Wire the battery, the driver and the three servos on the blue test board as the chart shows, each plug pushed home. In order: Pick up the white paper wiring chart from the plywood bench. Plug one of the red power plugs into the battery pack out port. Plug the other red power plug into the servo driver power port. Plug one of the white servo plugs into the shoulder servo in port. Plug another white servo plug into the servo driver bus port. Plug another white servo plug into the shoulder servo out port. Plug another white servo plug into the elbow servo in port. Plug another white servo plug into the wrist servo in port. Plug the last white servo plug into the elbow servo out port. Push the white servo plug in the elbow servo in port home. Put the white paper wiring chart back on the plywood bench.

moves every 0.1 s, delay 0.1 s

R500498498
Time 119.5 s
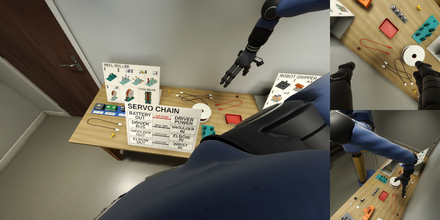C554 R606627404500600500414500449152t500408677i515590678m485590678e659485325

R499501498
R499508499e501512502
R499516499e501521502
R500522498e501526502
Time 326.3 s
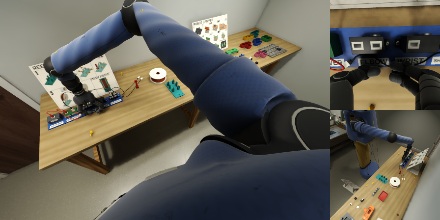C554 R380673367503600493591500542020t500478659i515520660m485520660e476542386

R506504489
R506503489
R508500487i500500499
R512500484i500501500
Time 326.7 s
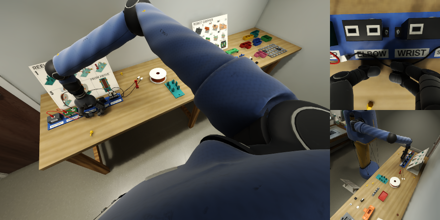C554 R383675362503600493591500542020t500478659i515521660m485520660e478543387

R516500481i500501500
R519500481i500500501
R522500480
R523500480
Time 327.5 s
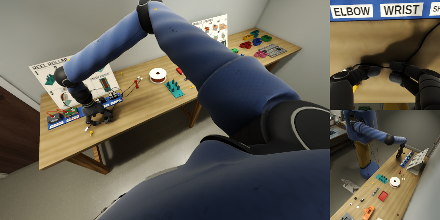C554 R401675348503600493591500542020t500478659i515519660m485520660e488543393

R528500488e517500507
R526500491i500503502e517501507
R523500492e515502506
R516499495t500500501
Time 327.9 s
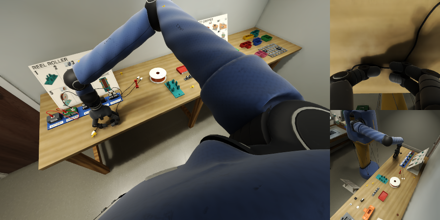C554 R412674344503600493591500542019t500478658i515519659m485520660e495542397

R510500496
R503497499
R500493501i500503502
R498484501i500503502
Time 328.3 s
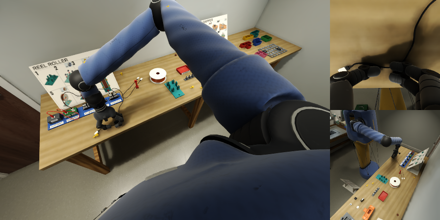C554 R417675343503600493591500542020t500478659i515520660m485520660e499542398

R497476501i500500499
R492472502i500498499
R487473503
R485478504
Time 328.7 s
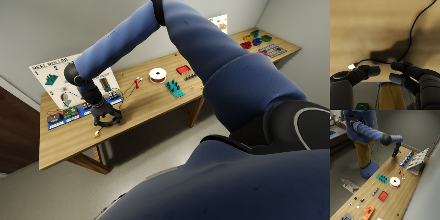C554 R416666344503600492591500542021t500478659i515522661m485520660e499537398

R486485504
R491493501
hold
hold
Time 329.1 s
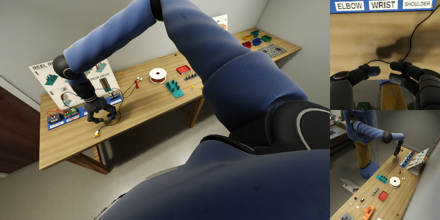C554 R411660346504600492591500542020t500478659i515521660m485520660e497533396

hold
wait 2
R499499498
hold
hold
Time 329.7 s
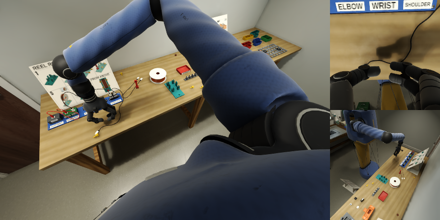C554 R410660345504600492591500542020t500478659i515521660m485520660e497533396

hold
R496500496500506500500
R491501493501514500500
R486503490501528500500e492512498
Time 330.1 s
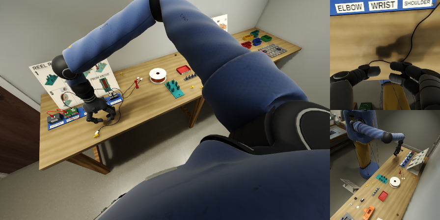C554 R409660345503600492593500536020t500478659i515521660m485520660e496533396

R484504488501540500500
R483504487501546500500
R482504488501545501500
R485504489501534501500e494515499
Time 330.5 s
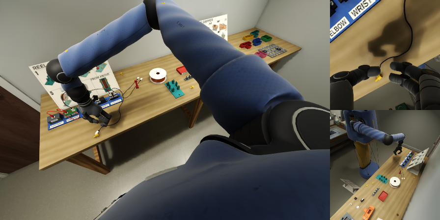C554 R402662340499600493598499478020t500478659i515521660m485520660e493540395

R489502492500522501500e493500497
R493500495500511500500e492491496
R496499496500505500500e494489497
R499500497
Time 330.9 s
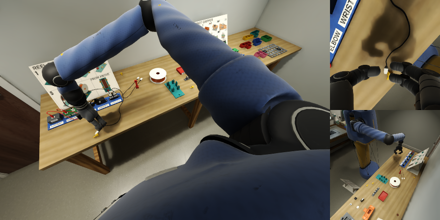C554 R398663337497600494587500451020t500478659i515521660m485521660e489541394

hold
hold
hold
hold
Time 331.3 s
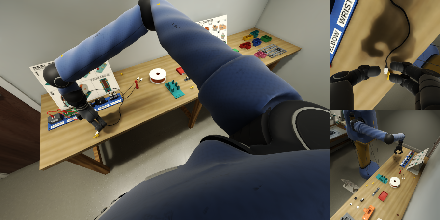C554 R398664337496600493587500450020t500478659i515521660m485521660e489540393

R500511496
R501523495
R501526496500501500500
R501521498
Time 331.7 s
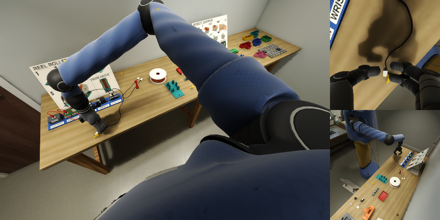C554 R398670336497600493587500450020t500478659i515520660m485520660e488544393

R500515499
R500509499
R500503498
R500503499i500501501
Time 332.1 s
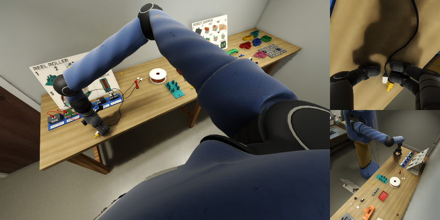C554 R398676336496600493586500450019t500478659i515520659m485520660e487549393

hold
hold
R499500497502499499500i500501502
R499498495505499498500i500501503
R498498493505499497500
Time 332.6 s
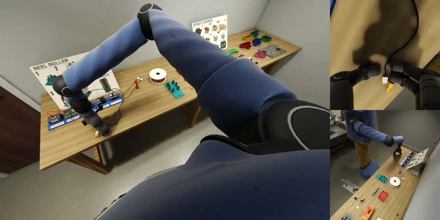C554 R398676336497600495587500450019t500479658i515520659m485520660e486549392

R498497493505500497500i500502502
R498498496503500498500
Ri500501500
Ri500499499
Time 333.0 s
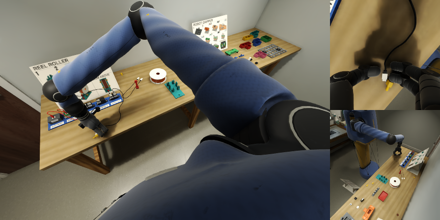C554 R398675335501600501587500451020t500478659i515521661m485520660e479546389

Ri500499499
hold
hold
R501499499
Rt500504499i500495499m500496500
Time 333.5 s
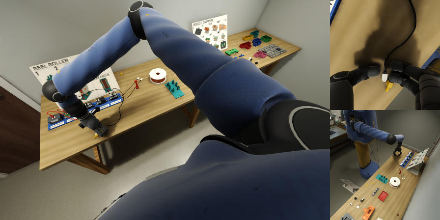C554 R398675335501600501587500451020t500478659i515521660m485520660e479546389

Rt500505500i500495500
Ri500495500m500495500
Rt500504500i500495500m500495500
Rt500503500i500495500m500495500
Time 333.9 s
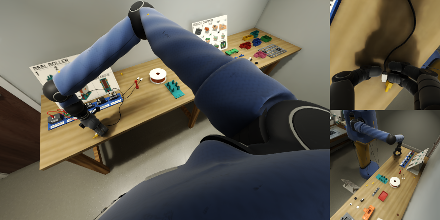C554 R398675335501600501587500451012t500482659i515516660m485517660e479546389

Rt500503500i500495500m500495500
Rt500504500i500495500m500495500
Rt500499500i500495500m500501500
Rt500501498i500500499m500499499
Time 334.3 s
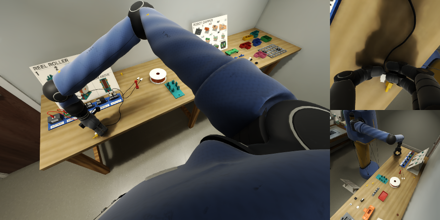C554 R398675335501600501587500451004t500485659i515511660m485512660e479546389

Rt500502497i500500498m500498498
Rt500504497i500500498m500496498
Rt500503499
Ri500499500
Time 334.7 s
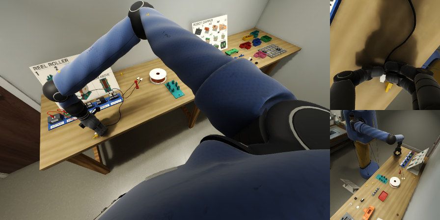C554 R398675335501600501587500451002t500486657i515509659m485512660e479546389

hold
hold
R500499499499500501500i500499500
R500499499497500502500m500496498
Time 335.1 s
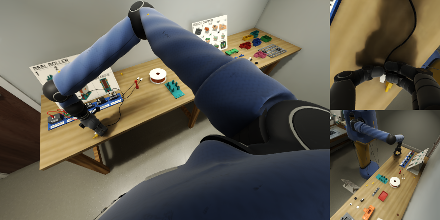C554 R398675335501600501587500451002t500486658i515508659m485512660e480547389

R501499500496501502500
R501500499496501503500t500503499m500496499e513503508
R500500499497500503500
R500500499498500501500
